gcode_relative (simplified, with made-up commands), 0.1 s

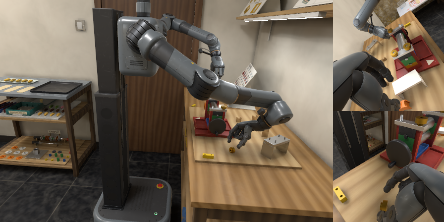R 496 -217 813, -47 -32 -82, -42 90 -12, 23, tips 16 19 123, 26 74 125, 6 44 75, -13 40 67. L 448 269 985, 0 0 -100, -28 96 0, 35, tips 17 -21 123, 26 -72 124, 6 -72 124, -13 -40 67. Base. Camera 238 -1076 1283, -5 93 -37, 100 7 4

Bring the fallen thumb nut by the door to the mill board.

T1 G91 G1 X0.2 Y-0.1 Z-1.9 A0.0 B0.0 C-0.2 S22.3
T2 G91 G1 X0.0 Y0.0 Z0.0 A0.0 B0.0 C0.0 S35.0
